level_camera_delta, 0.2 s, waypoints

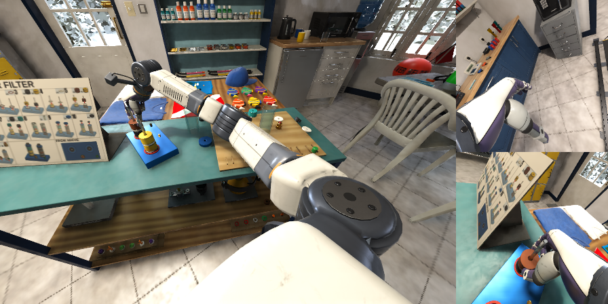R -380 342 534, -15 96 -25, -80 3 60, 26, tips 15 18 124, 15 73 125, 6 45 62, -10 43 56, -22 42 51. L -569 240 -543, 0 100 0, 64 0 77, 96, tips 15 12 123, 21 -106 124, 4 -106 125, -13 -107 122, -28 -104 102. Base. Head -43 44. Camera 444, 0 69 72, 100 0 0

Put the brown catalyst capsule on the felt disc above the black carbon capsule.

R500500500500498500506t500495500i500505500m500499501r500499501l500500500 L500500500 B500500500 E502499
